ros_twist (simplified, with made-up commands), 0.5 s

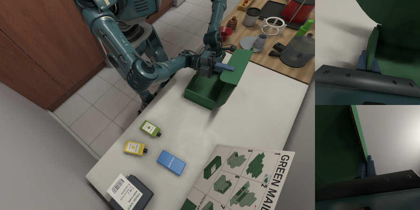R 545 -30 215, 98 8 18, -18 -1 98, 2. L 487 115 24, 47 4 -88, 8 -100 0, 9. Base. Camera 599 -526 710, -35 35 -87, 79 61 -8

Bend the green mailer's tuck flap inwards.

right_twist: {linear: {x: -0.071, y: -0.015, z: 0.024}, angular: {x: -0.02, y: 0.31, z: 0.01}}
right_gripper: {position: 0.053}
left_twist: {linear: {x: -0.001, y: 0.001, z: 0.026}, angular: {x: -0.01, y: 0.00, z: -0.01}}
left_gripper: {position: 0.061}
cmd_vel: {linear: {x: 0.000, y: 0.000}, angular: {z: 0.000}}
